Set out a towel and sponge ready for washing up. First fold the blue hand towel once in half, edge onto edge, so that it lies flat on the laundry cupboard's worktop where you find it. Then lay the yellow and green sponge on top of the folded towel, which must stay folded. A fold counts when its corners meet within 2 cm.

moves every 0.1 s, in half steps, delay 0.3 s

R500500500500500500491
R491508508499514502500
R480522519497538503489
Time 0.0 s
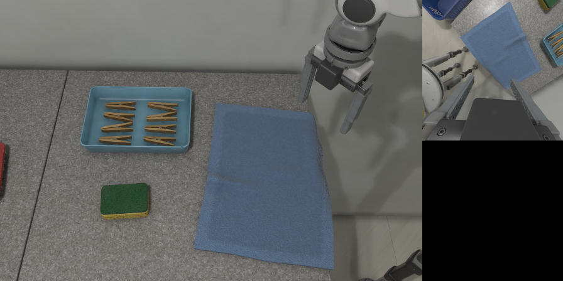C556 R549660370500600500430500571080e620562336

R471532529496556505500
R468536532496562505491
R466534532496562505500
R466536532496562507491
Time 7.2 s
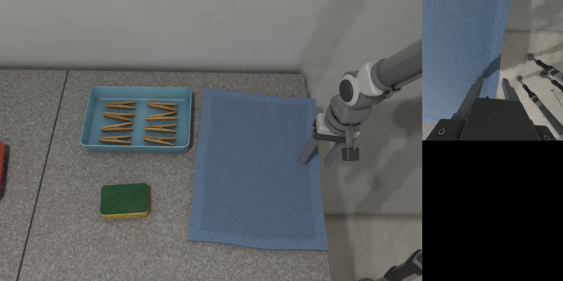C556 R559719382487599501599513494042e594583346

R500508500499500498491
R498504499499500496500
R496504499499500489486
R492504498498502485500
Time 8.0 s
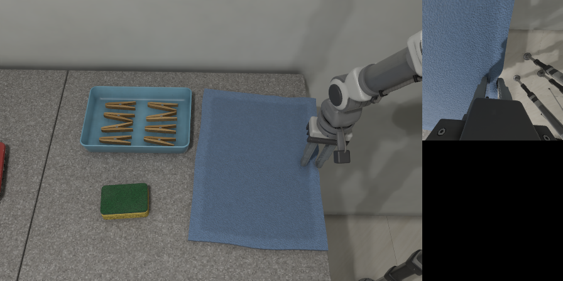C556 R557722382491600500599509493023e589587344

R492506500
R492504500501500498500
hold
hold
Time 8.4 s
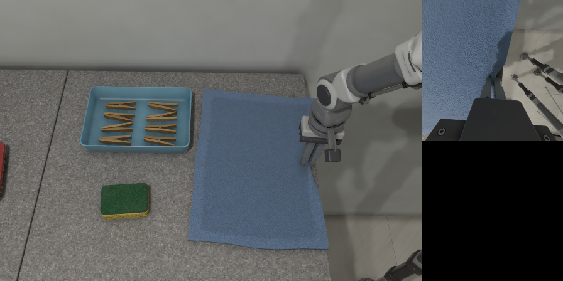C556 R555722382496600500600504493006e586589341

R498496499
R489480501499500498500
R477458501499500496500
R460440503499500496500
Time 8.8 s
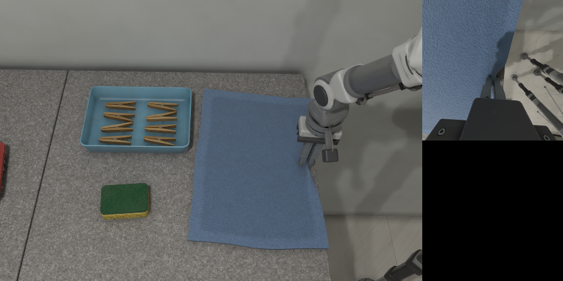C556 R554722382496600500600504493006e586590340

R447434503501500496500
R434438504
R426446505
R419462505
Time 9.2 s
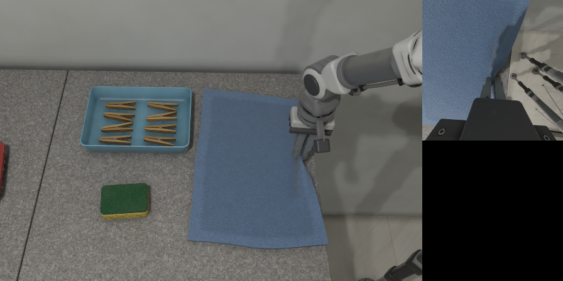C556 R548713382499600500600501493006e586588336

R412476508
R408494507
R408508507
R413526506
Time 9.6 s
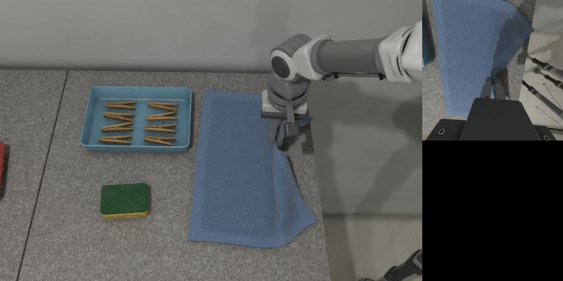C556 R533703384500600500600500493006e584591333

R417538507
R426548505
R434554504
R451552502
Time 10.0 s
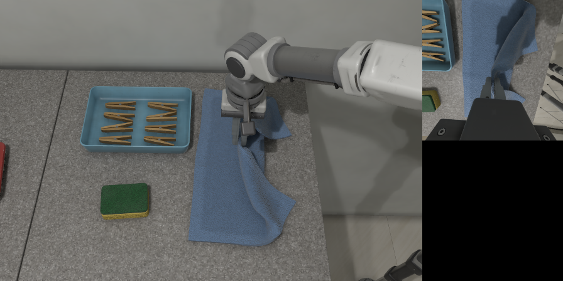C556 R516704385500600500600500493006e576604336

R468544503
R483524501
hold
R500500500
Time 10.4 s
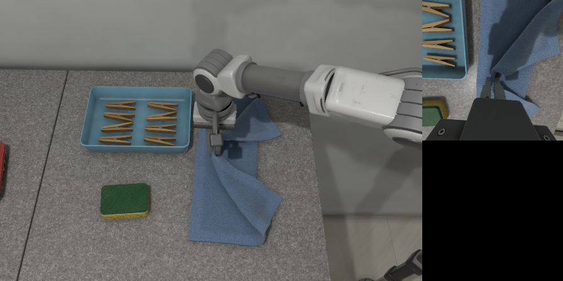C556 R503716386500600500600500493006e570622342

hold
R500500500
hold
hold
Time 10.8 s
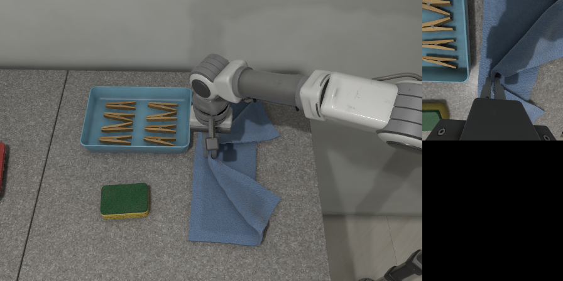C556 R501718386500600500600500493006e570626343

R494498500500500500514
R489498501500500500531
R487496502
R487492502
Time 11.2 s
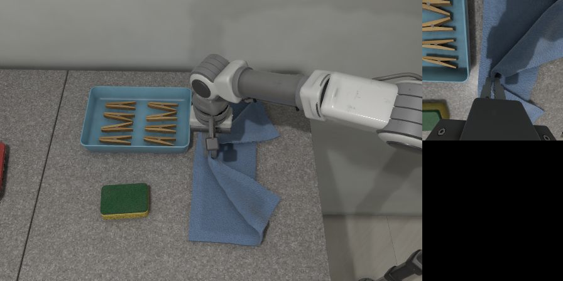C556 R501718386500600500600500493007e570625343

R489476501
R501462502
R537454515500508500500
R577458529499516502505
